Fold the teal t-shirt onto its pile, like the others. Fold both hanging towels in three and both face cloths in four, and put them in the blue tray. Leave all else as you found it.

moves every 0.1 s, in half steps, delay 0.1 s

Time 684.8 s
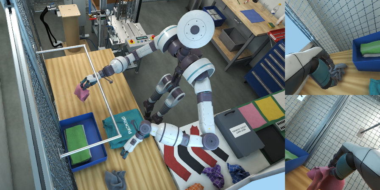C556 R441867494443574466436433462000t516543653i531560654m505563656e551874615 L536862365490598486554518582040t521472653i530412654m505412655e670810373

R464556492490508518500
R474542494492506514500
R486522498496504510500
hold
hold
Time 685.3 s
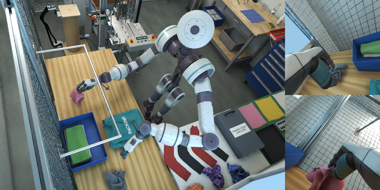C556 R434877493432565464443424470000t516543653i531560654m505563656e564884600 L536862364490598486554518582040t521472653i530412654m505412655e670810373

hold
hold
hold
hold
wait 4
R516498508
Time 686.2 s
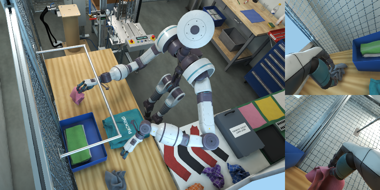C556 R434877493432565465443424470000t516543653i531560654m505563656e565884600 L536862365490598485554518582040t521472653i530412654m505412655e670810373

R536496518
R558496531e544506541
R572494539
R577498543
R577502543498500500500
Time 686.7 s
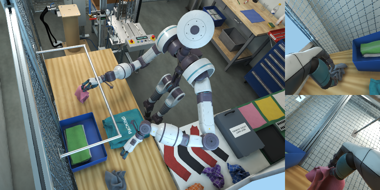C556 R445877499432565465443424470000t516543653i531560654m505563656e573885607 L536862364490598486554517582040t521472653i530412654m505412655e670810373

R574514539500500498500
R568528535502500496500
R552534527502500496500
R532534516
R514520508500500498500
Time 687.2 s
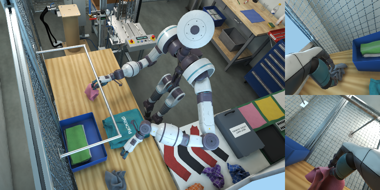C556 R463881509434566465441425469000t516543653i531560654m505563656e592886617 L536862365490598486554518582040t521472653i530412654m505412655e670810373

R504508502
hold
hold
hold
hold
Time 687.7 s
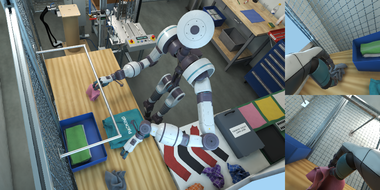C556 R465884510434567465441426469000t516543653i531560654m505563656e595886618 L536862364490598486554518582040t521472653i530412654m505412655e670810373

hold
R494506498502500498500e484496506
R486514494504500494500
R476522490506500490500
R470526488506500488500
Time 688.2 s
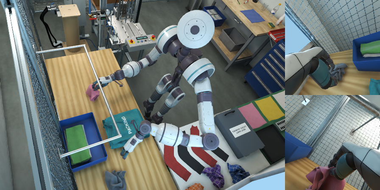C556 R463886509436569466439428468000t516543653i531560654m505563656e592886619 L536862365490598485554518582040t521472653i530412654m505412655e670810373

R466526488506500488500
R466526486506500488500
R464524486508500486500
R462522486510500482500
R460518486510500482500
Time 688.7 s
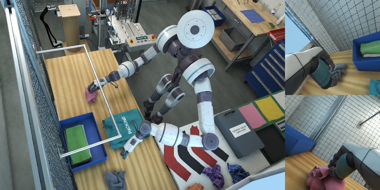C556 R454893505445578471431438463000t516543653i531559654m505563656e577883618 L536862364490598485554518582040t521472653i530412654m505412655e670810373

R460518484510500480500
R460518484510500480500
R460514484510500480500e422470489
R460514484510500480500
R458512483510500480500
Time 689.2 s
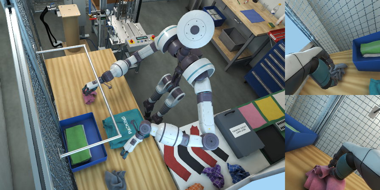C556 R444899501459589479421454459000t516543653i531559654m505563656e558877615 L536862364490598485554518582040t521472653i530412654m505412655e670810373

R458514483510500480500
R458512483510500480500
R458510483510500478500
R458510481510498478500
R460508484510498480500
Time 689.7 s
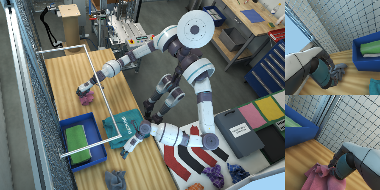C556 R434903497477597488415474455000t516543653i531559654m505563655e541870607 L536862364490598485554518582040t521472653i530412654m505412655e670810373

R462510484510500480500
R462508486510500480500
R462508484512500480500
R462508486512500480500
R464506486510500480500
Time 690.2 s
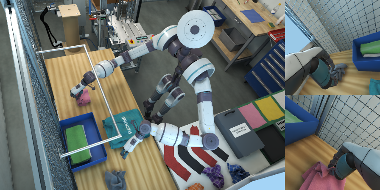C556 R425906493495600498412495453000t516543653i531559654m505563655e527862594 L536862365490598485554518582040t521472653i530412654m505412655e670810373

R474504490508502484500
R484502492506500488500
hold
hold
hold
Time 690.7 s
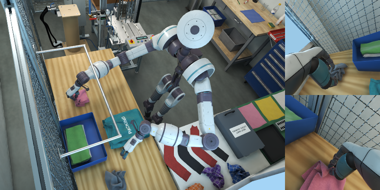C556 R420907491506600504412507453000t516543653i531559654m505562655e519856584 L536862364490598485554518582040t521472653i530412654m505412655e670810373

hold
hold
R490510496504502494500
R482516494506502488500
R486510492504502490500
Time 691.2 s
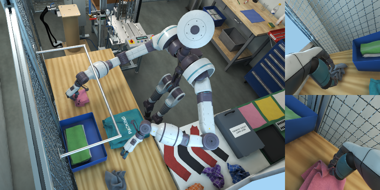C556 R419908491509599505412510454000t516543653i531559654m505562655e519856583 L536862365490598485554518582040t521472653i530412654m505412655e670810373

hold
hold
hold
hold
hold
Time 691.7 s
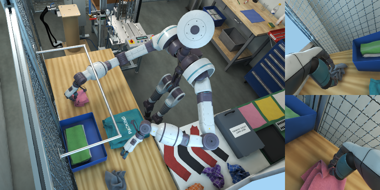C556 R418909491512599506412513454000t516543653i531559654m505562655e517854579 L536862365490598485554518582040t521472653i530412654m505412655e670810373

R496502498t508531488i498484492m501490494
R494500498t506515495i498499498m501502497
R494500498t505497500i500516502m501514500
R494500498t506489501i502522501m501518501
R494500498t506486501i501521500m501518500
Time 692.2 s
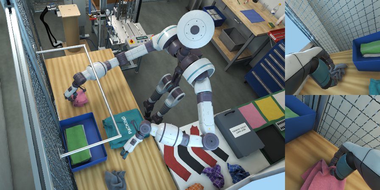C556 R417909490512599506412514454006t518543652i529569655m506571654e516853578 L536862364490598485554518582040t521472653i530412654m505412655e670810373

R494500496m500510500
R494500496t500497500i500504499m500503499
R494500498i500499500
Rm500499500
R498500498t500501500
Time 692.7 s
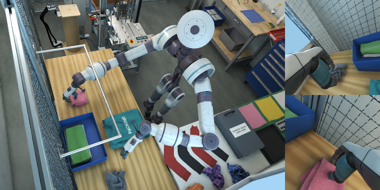C556 R415909490512599506412514454032t522532653i530584654m506584654e515852576 L536862364490598485554518582040t521472653i530412654m505412655e670810373

hold
hold
hold
R498494500500498500500 L494494516498504500500t500501500i500499500m500499500
R496488500500498502500 L486488536496510502500t500505500i500496500m500496500
R494482502498498504500 L471482558496514502500t500508500i500492500m500492500
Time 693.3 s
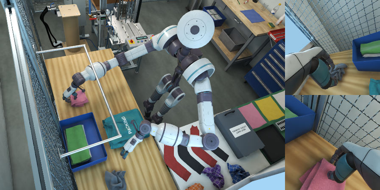C556 R415909489512599506412514454031t522532653i530583655m506584655e515852576 L535862365490598485555518582040t521472653i530412654m505411655e670810373

R496480502498496504500 L461482570496516502500t500510500i500490500m500490500
R496478502498496504500 L453486577496518504500t500511500i500489500m500489500
R496478502498496504500 L453490577496516504500e456518503
R500480504498498504500 L451494577498516504500e450518505
R502478504496496506500 L451496577498516504500e448522509
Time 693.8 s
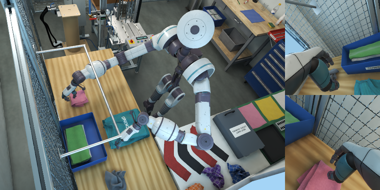C556 R414903490508600505413510451030t522532653i530583655m506584655e515852578 L525858383485597483565523572067t521485653i530398655m505398655e661814374

R502476506494492508500 L449498575496516504500e446526511
R504478510492486508500 L449500575496516504500e446528513
R508480516492484508500 L447504575498516504500e444528515
R506476520492486510500 L445502573498514504500e442526519
R508478522494488508500 L445502571498512504500e440524521
